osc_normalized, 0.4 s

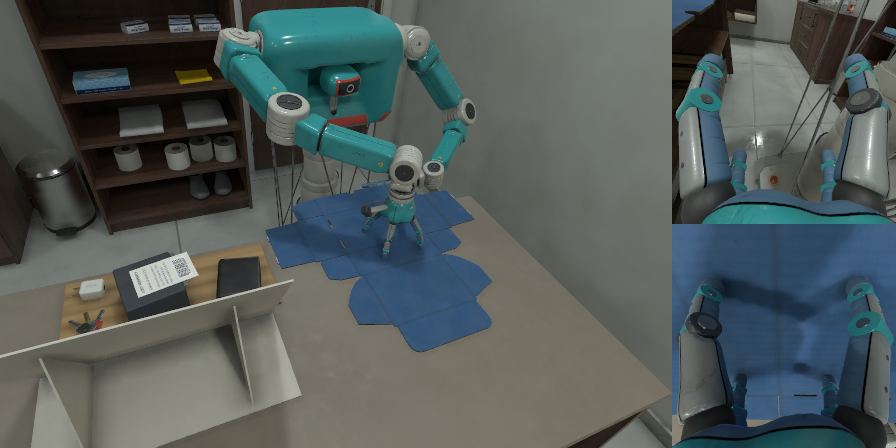R 551 -19 833, 2 1 -100, -71 71 -1, 126, tips 0 -73 123, 75 0 122, 0 73 123, -72 0 123. L 248 68 764, -25 -95 -17, -59 1 81, 126, tips 0 73 123, 73 0 123, 0 -73 123, -73 0 123. Base. Camera 1186 -491 1531, -68 33 -65, 39 92 6

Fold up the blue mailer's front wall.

[-0.002, 0.006, -0.032, 0.000, 0.000, 0.000, -1.00, 0.000, 0.000, 0.000, -0.008, 0.000, 0.001, 0.000, 0.000, 0.000, 0.000, 0.000, 0.000, 0.204, -0.014, 0.007, -0.008, 0.001, -0.004, -1.00, 0.000, 0.000, 0.000, 0.000, 0.000, 0.000, 0.000, 0.000, 0.000, 0.000, 0.000, 0.000, 0.000, 0.000, 0.000]
